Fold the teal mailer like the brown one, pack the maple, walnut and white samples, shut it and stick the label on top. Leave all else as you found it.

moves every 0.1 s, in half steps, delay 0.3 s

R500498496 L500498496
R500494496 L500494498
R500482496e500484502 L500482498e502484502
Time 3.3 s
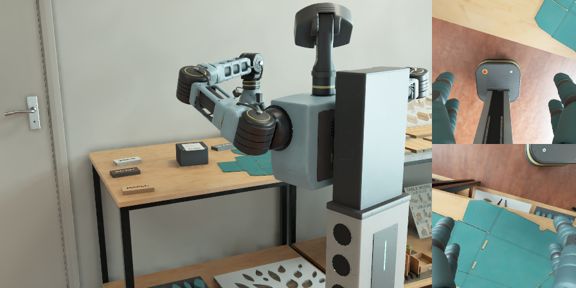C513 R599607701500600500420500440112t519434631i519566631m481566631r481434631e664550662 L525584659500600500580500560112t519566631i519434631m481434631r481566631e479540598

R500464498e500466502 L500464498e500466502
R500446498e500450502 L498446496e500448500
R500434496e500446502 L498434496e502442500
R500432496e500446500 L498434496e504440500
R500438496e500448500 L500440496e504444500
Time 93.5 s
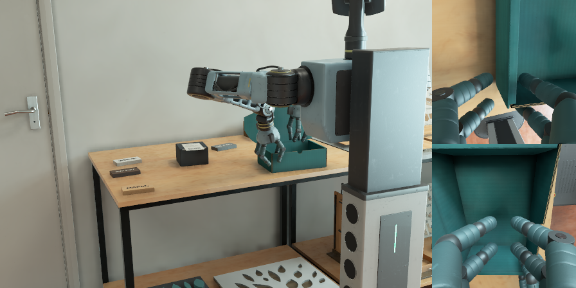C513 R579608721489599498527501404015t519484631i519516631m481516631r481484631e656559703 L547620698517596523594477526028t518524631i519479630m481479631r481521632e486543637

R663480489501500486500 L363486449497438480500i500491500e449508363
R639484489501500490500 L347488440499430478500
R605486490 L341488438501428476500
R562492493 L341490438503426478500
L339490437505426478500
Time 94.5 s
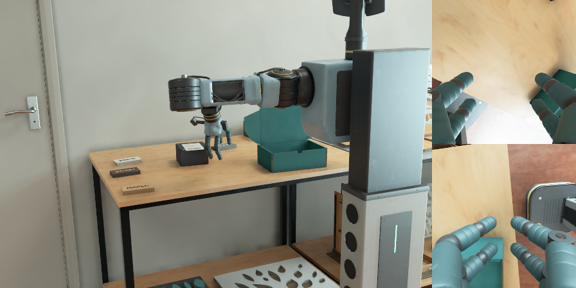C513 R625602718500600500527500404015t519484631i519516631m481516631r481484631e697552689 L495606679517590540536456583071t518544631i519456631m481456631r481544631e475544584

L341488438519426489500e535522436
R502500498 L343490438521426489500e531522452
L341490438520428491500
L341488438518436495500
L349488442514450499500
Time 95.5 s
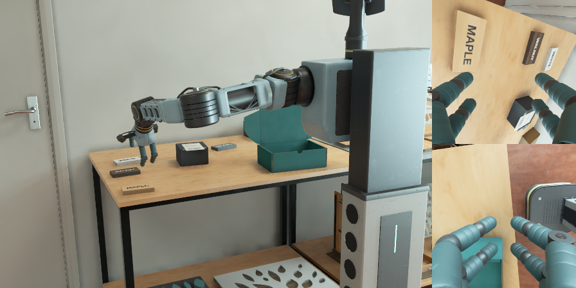C513 R625602718500600500527500404015t519484631i519516631m481516631r481484631e697552689 L428602655482577562453438563071t518544631i519456631m481456631r481544631e485550560

hold
hold
hold
hold
hold
R504498498 L502498498
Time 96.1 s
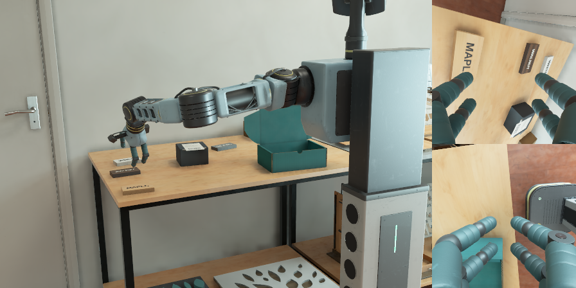C513 R625602718500600500527500404015t519484631i519516631m481516631r481484631e697552689 L423601653480577561452438562071t518544631i519456631m481456631r481544631e484551561

hold
hold
R502500498
L502498498
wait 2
L504506500490504497500
L504520504478508495500
L503542510456516492500
L503562516439524489500
L503574518425528486500
L503578518419530486500
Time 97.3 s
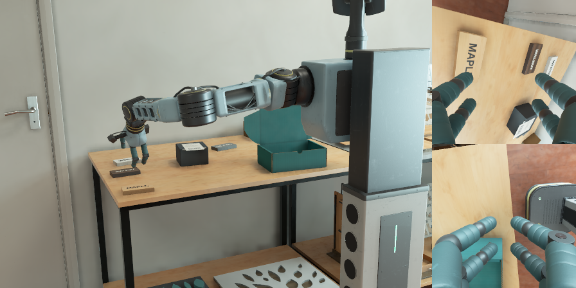C513 R626602717500600500527500404015t519484631i519516631m481516631r481484631e697552689 L424603653482580557453442566071t518544631i519456631m481456631r481544631e483550563

L503578512431526488500
L504578506450518493500
L504576502472510497500
L502568498486506499500t500498500i500502500m500501500r500499500
L502552498t500488500i500511500m500511500r500489500
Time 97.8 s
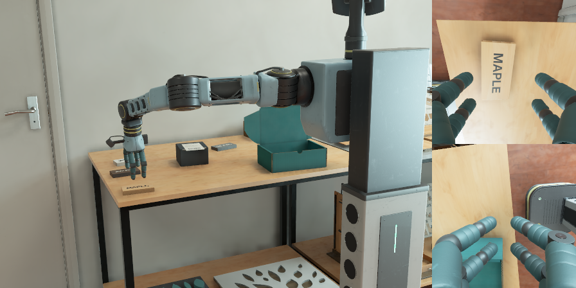C513 R625602718500600500527500404015t519484631i519516631m481516631r481484631e697552689 L424621656499600509467491594071t518544631i519456631m481456631r481544631e473545597

L502534498i500511500
L502518500t500488500i500511500m500511500r500489500
Lt500495500i500505500m500505500r500495500
Lt500501500i500500499m500500499r500495500
Lt500494498i500510498m500510498r500491498
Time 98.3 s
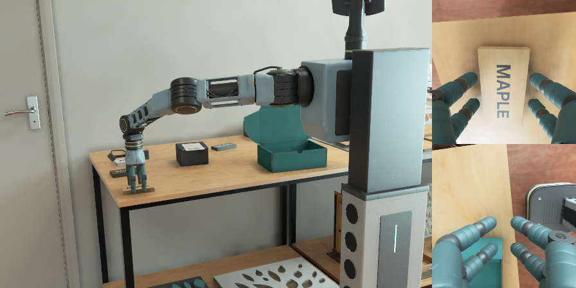C513 R626602717500600500527500404015t519484631i519516631m481516631r481484631e697552689 L424633655501600500470500595055t518535631i519463631m481463632r481537632e474548605

Lt500485497i500523495m500523495r500479495
Lt500477493i500534489m500534489r500468489
Lt500477494i500535489m500535489r500467489
L502498498
Lt500478494r500468489
hold
L500488498
L496458496e499482490
L506426500e495468476
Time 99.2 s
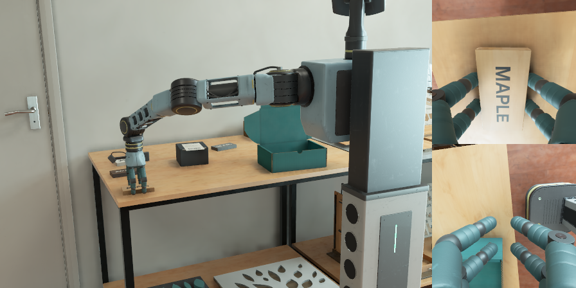C513 R626602718500600500527500404015t519484631i519516631m481516631r481484631e697552689 L424634655500600500470500595048t518531630i519466631m481466631r481531631e474549605

L547408515
L596412533
L636440549
L657466558500502500500
L665480561
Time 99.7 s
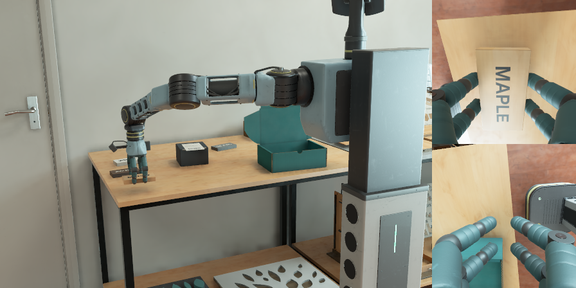C513 R625602718500600500527500404015t519484631i519516631m481516631r481484631e697552689 L428622657500600500470500595048t518531630i519466631m481466631r481531631e473544601

L665480561
L665478561e500486532
L665478559500502498500e501480550
L665478559e504474568
L665478559
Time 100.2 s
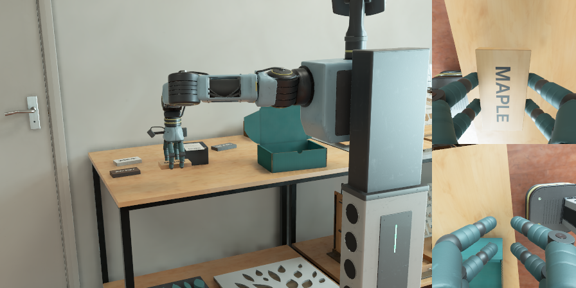C513 R626602718500600500527500404015t519484631i519516631m481516631r481484631e697552689 L460615669499600500471500596048t518531630i519466631m481466631r481531631e473542595

L665478559
L665478559
L667478557500502498500
L665478559e544476616
L663482565e558480623
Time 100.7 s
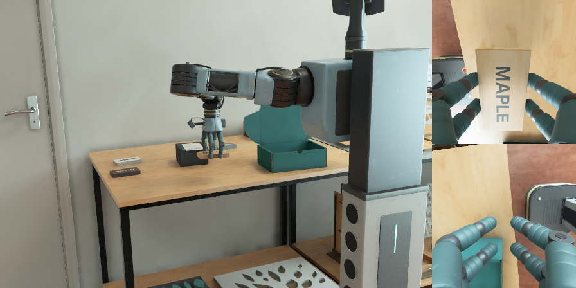C513 R626602718500600500527500404015t519484631i519516631m481516631r481484631e697552689 L495610682499600500471499596048t518531630i519466631m481466631r481531631e475537608

L658488574500502496500e573486628
L656494584e589496629
L651500592
L651498594
L653496596502502498500
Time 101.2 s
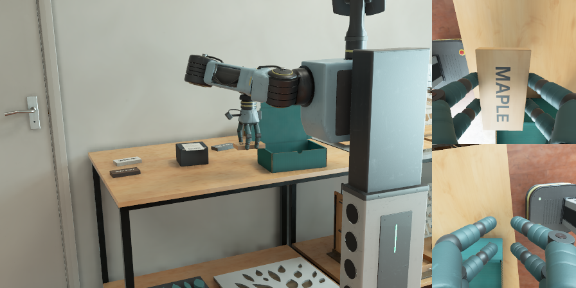C513 R626602718500600500527500404015t519484631i519516631m481516631r481484631e697552689 L528607697499600500472500596048t518531630i519466631m481466631r481531631e484532633

L661492599
L651508592
L611570562
L560624531
L520636507
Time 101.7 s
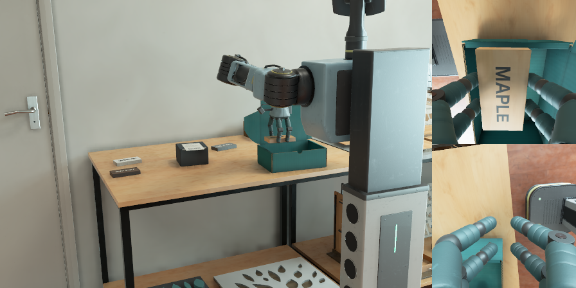C513 R626602718500600500527500404015t519484631i519516631m481516631r481484631e697552689 L560606718499600499473501596048t518531630i519466631m481466631r481531631e510535658

L502612498
L498576496
L500550496t500486497i500523494m500523494r500478494
L502526496t500497499i500506499m500506499r500495499
Lt500502500i500498500m500498500r500502500
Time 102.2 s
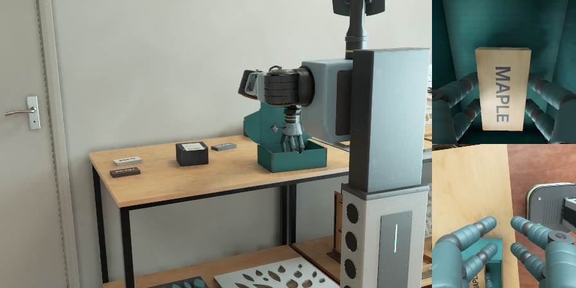C513 R626602718500600500527500404015t519484631i519516631m481516631r481484631e697552689 L571628724500600499473500596048t518531630i519466631m481466631r481531631e528548664

Lt500503500i500496500m500497500r500503500
Lt500506500i500494500m500494500r500507500
Lt500509500i500492500m500492500r500509500
Lt500506500i500496500m500496500r500507500
Lr500503500
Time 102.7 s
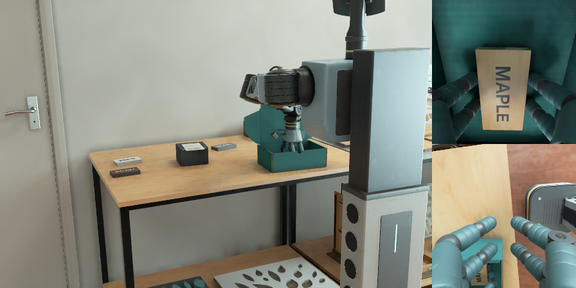C513 R626602718500600500527500404015t519484631i519516631m481516631r481484631e697552689 L571633724500600500474500596055t518534630i519463631m481463631r481534631e529552664

hold
hold
Lt500500501
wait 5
L496498496
hold
hold
hold
L498470498t500503500i500498500m500498500r500503500
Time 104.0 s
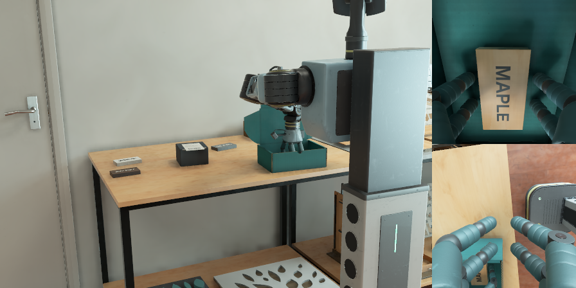C513 R626602718500600500527500404015t519484631i519516631m481516631r481484631e697552689 L571633724500600500474500596067t518541631i519458631m481459631r481541631e529552664

L500436498m500497500
L506382500i500498500
L504350498
L453370475e439424481
L395416448e390438456
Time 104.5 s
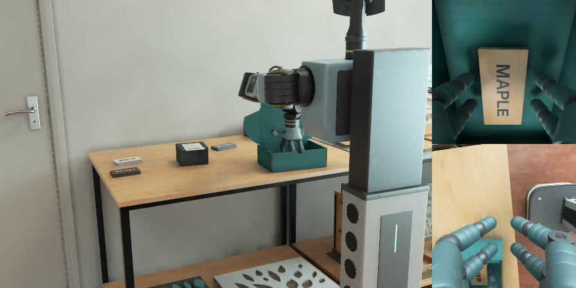C513 R626602718500600500527500404015t519484631i519516631m481516631r481484631e697552689 L571628724500600500474500596070t518543631i519457631m481457631r481543631e528549664

L351464430e363460435
L338490423e366476421
L338500421498494500500
L342500424496488500500
L342498426498478500500
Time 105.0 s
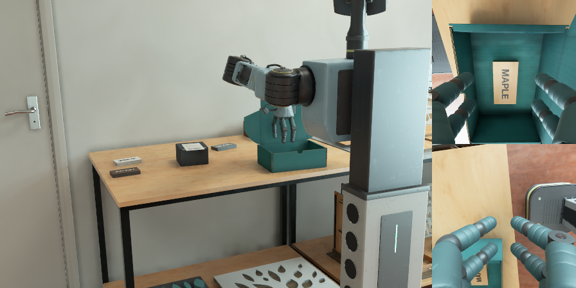C513 R626602718500600500527500404015t519484631i519516631m481516631r481484631e697552689 L558606718500600501474499596071t518544631i519457631m481456631r481544631e511535658

L342500426498470500500
L346500416498464502500
L355500402498462502500
L366500387498462502500
L372500379498462500500e455516359
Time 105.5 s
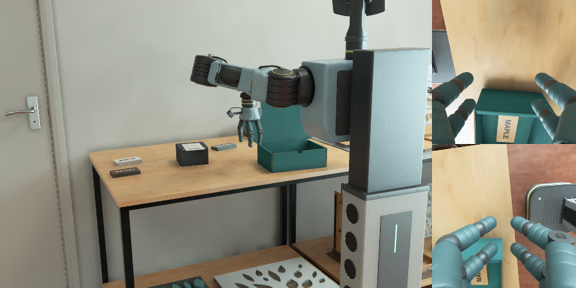C513 R626602718500600500527500404015t519484631i519516631m481516631r481484631e697552689 L524606703501600501463499593071t518544631i519456631m481456631r481544631e487533637

L376502375498462500500e469522358
L376502377498462500500e483528359
L376502377498462500500
L376502377496462502500
L376502379496462502500
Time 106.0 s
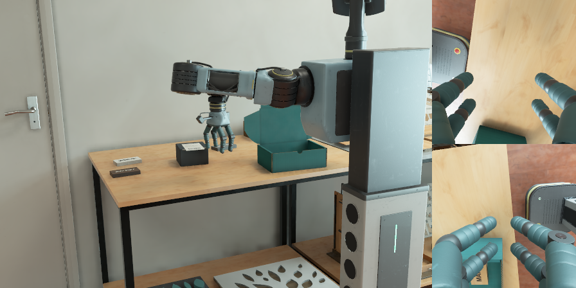C513 R626602718500600500527500404015t519484631i519516631m481516631r481484631e697552689 L494606681500600501439499579071t518544631i519456631m481456631r481544631e474536607

L374500379498462502500
L372500377498462502500
L377500373498462502500
L407502357498462502500e545538410
L442502339498462500500e561548399
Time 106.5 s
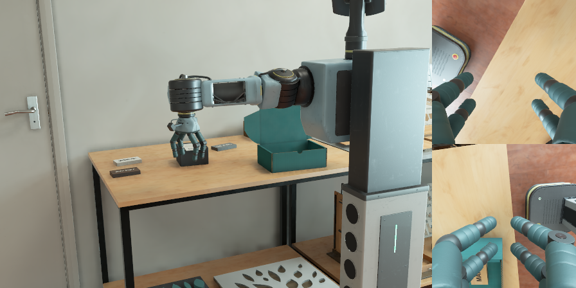C513 R626602718500600500527500404015t519484631i519516631m481516631r481484631e697552689 L467606656500600501420500559071t518544631i519456631m481456631r481544631e476545579

L471500326498462500500e578550394
L485500323498462500500e587546400
L489500323498462502500e591532411
L491502325496462502500e590520423
L489502323496464500500e586492430
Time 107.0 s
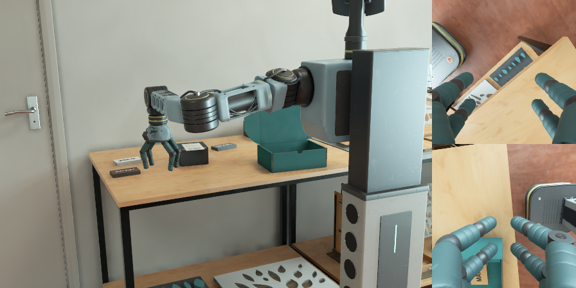C513 R626602718500600500527500404015t519484631i519516631m481516631r481484631e697552689 L449606625501600501406500535071t518544631i519456631m481456631r481544631e487554558

L489500329496470500500e577482442
L490498351498480500500e562484457
L492498383e546492472
L496498428
hold
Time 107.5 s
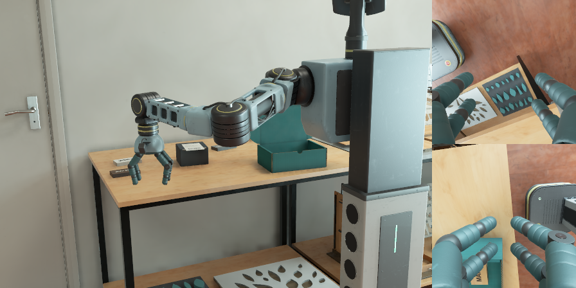C513 R626602718500600500527500404015t519484631i519516631m481516631r481484631e697552689 L446606589500600501400500509071t518544631i519456631m481456631r481544631e506557541

L501500488
hold
hold
hold
hold
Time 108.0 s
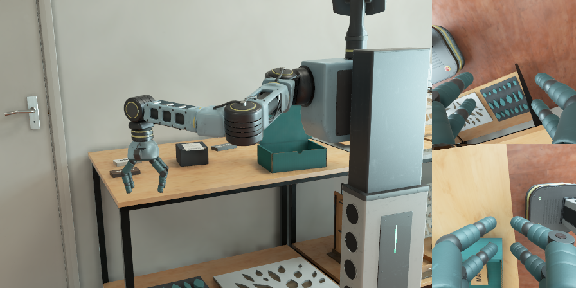C513 R626602717500600500527500404015t519484631i519516631m481516631r481484631e697552689 L445606573500600501400500505071t518544631i519456631m481456631r481544631e512556537

hold
L504498500
hold
hold
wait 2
B499503495
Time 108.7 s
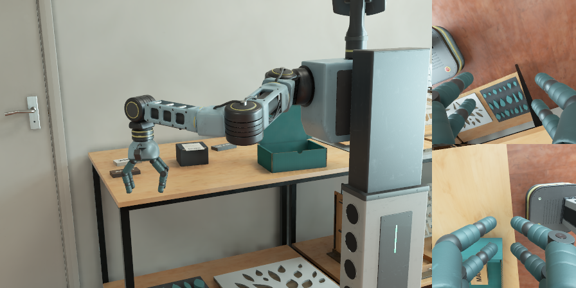C513 R626602717500600500527500404015t519484631i519516631m481516631r481484631e697552689 L445606573500600500400500505071t518544631i519456631m481456631r481544631e512556537

L502500500 B497508487
B494514478
B492520470
L498502494500500500500 B490526461
B488531453
B487535446
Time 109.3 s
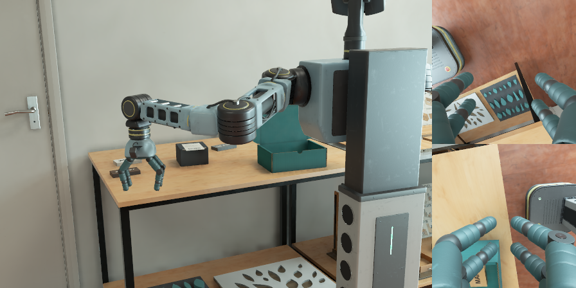C513 R629602712500600500521500402015t519484631i519516631m481516631r481484631e697552679 L440606580500600500401500511071t518544631i519456631m481456631r481544631e504556539

B486539439
B484543433
B483546429
B483549425
B483551422
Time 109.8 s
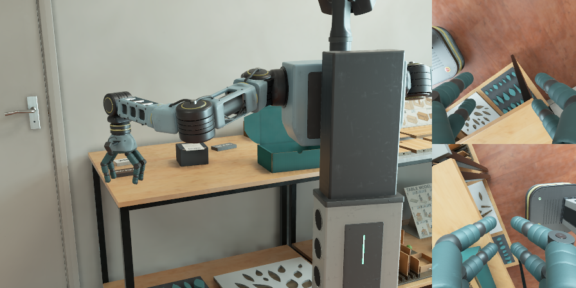C513 R634602694500600500502500400015t519484631i519516631m481516631r481484631e696552653 L423606599500600500405500530071t518544631i519456631m481456631r481544631e482556546

B482552420
L500500502 B482553420
B482553420
B482551421
B482549423
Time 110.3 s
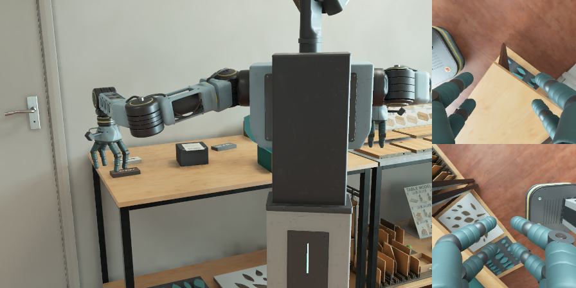C513 R636602665500600500473500404015t519484631i519516631m481516631r481484631e684552608 L407606636500600500417500556071t518544631i519456631m481456631r481544631e448556567

B483548426
B484545431
B485542436
B487538442
B488533449
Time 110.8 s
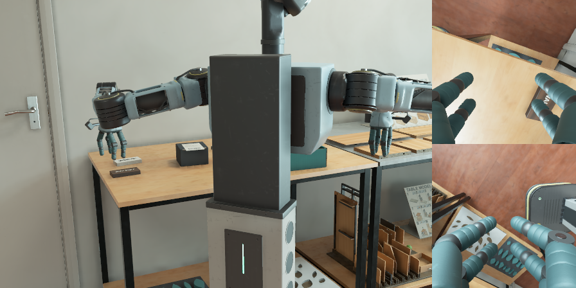C513 R629602636500600500446500416015t519484631i519516631m481516631r481484631e658552567 L401606675500600500437500578071t518544631i519456631m481456631r481544631e420556598

B489528457
B491523464
B493517473
B495511482
B498506491
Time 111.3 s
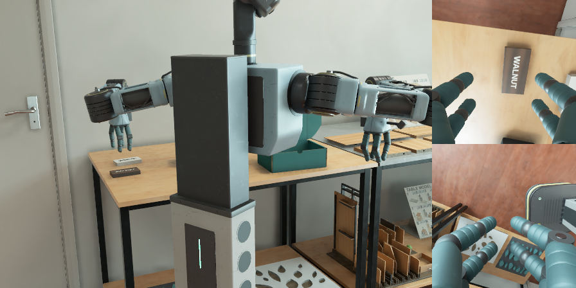C513 R619602619500600500430500428015t519484631i519516631m481516631r481484631e633552544 L404606702500600500454500589071t518544631i519456631m481456631r481544631e407556624

hold
R502500498
hold
hold
L498506498
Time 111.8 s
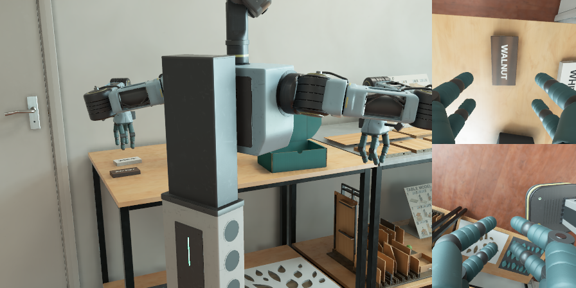C513 R617602615500600500427500432015t519484631i519516631m481516631r481484631e625552539 L406606708500600500458500591071t518544631i519456631m481456631r481544631e404556632

L496538496
L494576496e504518496
L494604494e502510500
L492612494e498490508
L494598496e495476516
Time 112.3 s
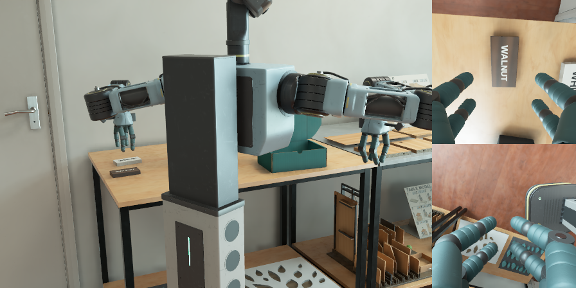C513 R617602615500600500427500432015t519484631i519516631m481516631r481484631e625552539 L406610708500600500458500591071t518544631i519456631m481456631r481544631e405556632

L496576496t500495500i500506500m500506500r500494500e495474518
L498550496t500489500i500512500m500512500r500488500e497480516
L498530496t500489500i500512500m500512500r500488500e497482512
L500514498t500489500i500511500m500511500r500489500
Lt500495499i500508499m500508499r500492499
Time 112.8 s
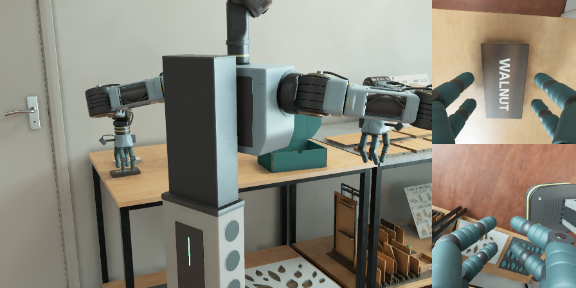C513 R617602615500600500427500432015t519484631i519516631m481516631r481484631e625552539 L405631708500600500458500591066t518541631i519459631m481458631r481541631e404555634

Lt500488497i500521496m500520496r500480496
Lt500480494i500532490m500532490r500468490
L500500498t500479494i500532489r500468489
Lm500532490
hold
Li500532489r500469490
hold
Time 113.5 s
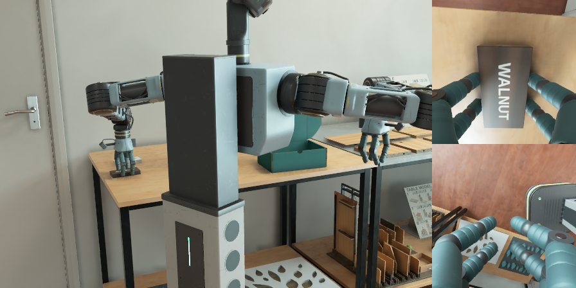C513 R617602615500600500427500432015t519484631i519516631m481516631r481484631e625552539 L405633708500600500458500591048t518532631i519468631m481467631r481532631e404552636

hold
L494468498
L498434498500502500500
L534410494e497476478
L585408488500504500500e497474480
L629434483e499484490
L655464478500504500500e500492508
L667482477500506500500e501500528
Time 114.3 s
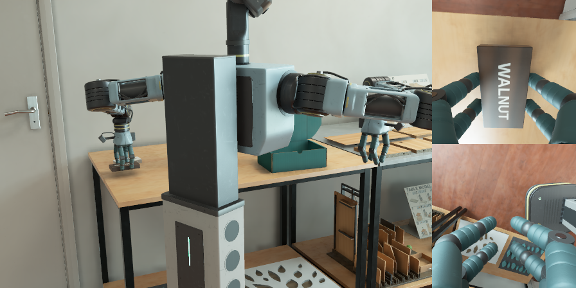C513 R617602615500600500427500432015t519484631i519516631m481516631r481484631e625552539 L407623707500600500459500591048t518532630i519468631m481467631r481532631e403549633

L669486477e501500548
L667484477498506498500e505504566
L667482477e509502587
L667480477496504498500e520504609
L667480477494504498500e533504628
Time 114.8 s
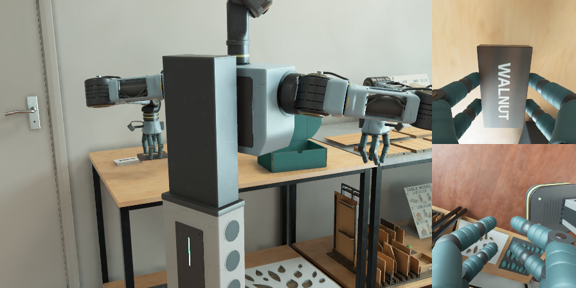C513 R617602615500600500427500432015t519484631i519516631m481516631r481484631e625552539 L437616704499600501462499592048t518532630i519468631m481467631r481532631e403547636

L667480477494504498500e553500643
L667480477496506500500
L667480477502506498500
L668480475506506496500
L668480471
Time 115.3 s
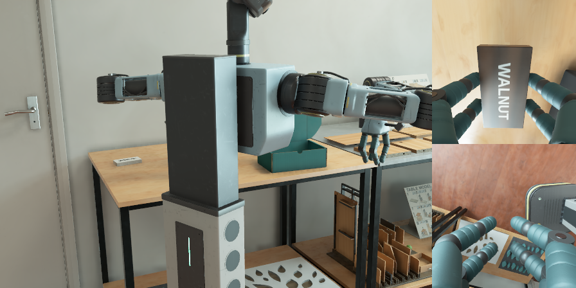C513 R617602615500600500427500432015t519484631i519516631m481516631r481484631e625552539 L476612699499600498465502594048t518532630i519468631m481467631r481532631e412547666

L666480469502504498500
L667482485500504498500
L666486511500504498500e664474579
L660490546500504496500e657476554
L648494576500504496500e646482536
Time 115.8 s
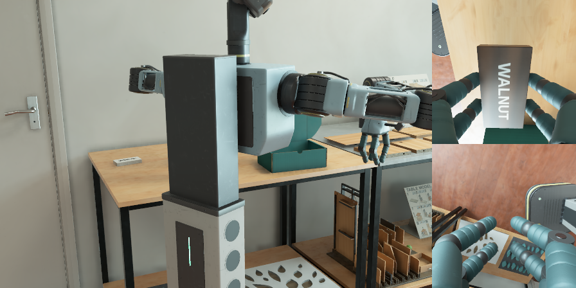C513 R617602615500600500427500432015t519484631i519516631m481516631r481484631e625552539 L508608694499600500468500595048t518532630i519468631m481467631r481532631e433543690

L643496590502506496500
L641494594
L645488596502504498500
L645488596502504498500
L622534577
